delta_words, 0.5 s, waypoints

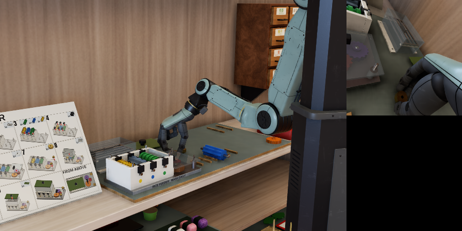R 3 546 1664, 0 100 -2, -100 0 6, 21, tips 19 32 149, 31 73 151, 8 72 150, -14 52 67. Base. Camera 579, 0 24 97, 100 -1 0

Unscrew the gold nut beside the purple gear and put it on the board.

R right 0 open 19t501492500i499512499m500511501r501497508 B500500500
